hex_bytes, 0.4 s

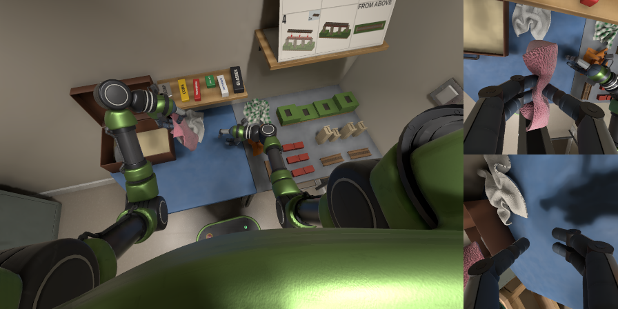R -37 836 461, -63 76 16, 74 65 -19, 31, tips 0 -24 146, 12 24 147, -12 23 147. L -202 583 391, 14 97 18, 96 -18 24, 3, tips 0 9 142, 12 -10 144, -12 -10 144. Base. Camera 939, 0 91 41, 100 0 0

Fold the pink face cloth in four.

800800800800800800C2380080080080080080080080080082878C7AB7F884B7E0FFF800800800800800800800800800800800800
